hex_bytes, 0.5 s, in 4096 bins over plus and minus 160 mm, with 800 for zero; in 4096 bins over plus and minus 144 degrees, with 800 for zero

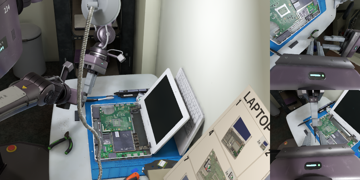R -165 745 963, 31 65 70, 93 -3 -38, 26. L -142 749 1014, -26 77 -59, -31 -64 -70, 11. Base. Camera 916, 2 59 81, 100 -4 0

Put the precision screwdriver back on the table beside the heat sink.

8197FC8337F980781AC26800800800800800800FFF800800800
